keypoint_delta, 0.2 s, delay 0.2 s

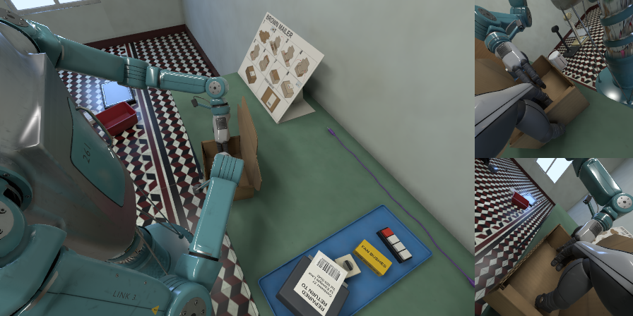R -51 625 400, 9 100 3, -20 -2 98, 62, tips 15 8 124, 21 85 125, 4 85 125. L -72 643 536, -1 100 5, -19 -5 98, 21, tips 16 -32 124, 21 -68 125, 4 -69 124. Base. Camera 1467, -2 79 61, 100 2 0

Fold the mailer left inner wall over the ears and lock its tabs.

R500501501502499495500499504t500500500i500500500m500500500 L500505500503501485496499521t502475490i500516495m500507498 B500500500
